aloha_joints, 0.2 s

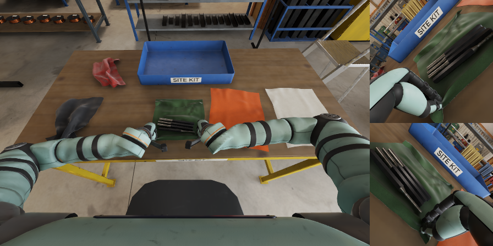R joints 54 41 -80 126 49 -105 130, 367 -61 17, 1 7 -100, 100 4 1, 0, tips 13 32 105, 18 42 105, 2 39 104. L joints 37 47 -66 133 46 -111 121, 355 127 18, 2 -3 -100, -100 -4 -2, 0, tips 13 -32 104, 18 -41 105, 4 -38 104. Torso joints 302. Base. Head 0 55. Camera 99 0 556, 52 0 -86, 0 -100 0
[0.641, 0.826, -1.150, 2.323, 0.800, -1.929, 2.118, 0.00, 0.013, -0.032, 0.104, 0.018, -0.041, 0.105, 0.004, -0.038, 0.104, 0.942, 0.709, -1.399, 2.203, 0.857, -1.841, 2.277, 0.00, 0.013, 0.032, 0.105, 0.018, 0.042, 0.105, 0.002, 0.039, 0.104, 0.302, 0.000, 0.000, 0.000, 0.000, 0.959]

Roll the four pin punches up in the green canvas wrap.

[0.632, 0.824, -1.151, 2.331, 0.803, -1.943, 2.125, 0.00, 0.017, -0.061, 0.089, 0.015, -0.020, 0.094, 0.004, -0.030, 0.099, 0.938, 0.713, -1.402, 2.212, 0.851, -1.837, 2.274, 0.00, 0.017, 0.063, 0.088, 0.015, 0.021, 0.094, 0.004, 0.032, 0.099, 0.302, 0.000, 0.000, 0.000, 0.000, 0.959]
